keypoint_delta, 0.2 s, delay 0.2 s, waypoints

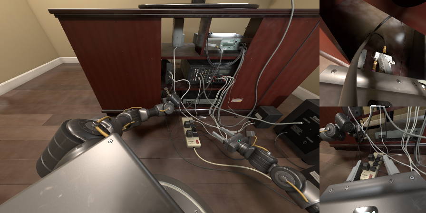R 344 519 368, -43 24 87, 90 0 44, 60. L 55 563 721, -20 62 76, 95 -5 30, 36. Head 45 41. Camera 616, 0 66 75, 100 0 0

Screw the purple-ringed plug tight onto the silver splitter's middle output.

R500500500 L495499499501501501501501500 E501500
